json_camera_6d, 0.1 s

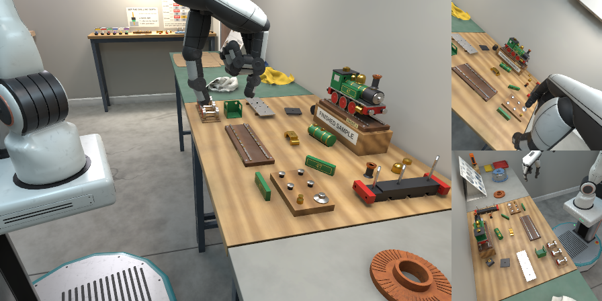R 3 -106 511, 2 87 50, 92 -21 33, 43, tips 21 22 177, 22 111 178, 9 62 105, -14 57 94, -30 56 85. Base. Camera 1260, 1 -88 -48
{"arm": {"position": [0.003, -0.106, 0.511], "rotation": [-0.392, -0.449, 0.803, 0.920, -0.212, 0.330], "gripper": 0.043, "thumb": [0.021, 0.022, 0.177], "index": [0.022, 0.111, 0.178], "middle": [0.009, 0.062, 0.105], "ring": [-0.014, 0.057, 0.094], "little": [-0.030, 0.056, 0.085]}, "base": [0.000, 0.000, 0.000]}

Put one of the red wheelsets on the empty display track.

{"arm": {"position": [0.003, -0.106, 0.510], "rotation": [-0.392, -0.445, 0.805, 0.920, -0.211, 0.331], "gripper": 0.043, "thumb": [0.022, 0.022, 0.177], "index": [0.022, 0.110, 0.178], "middle": [0.009, 0.062, 0.106], "ring": [-0.015, 0.057, 0.094], "little": [-0.030, 0.055, 0.085]}, "base": [0.009, 0.048, -0.001]}
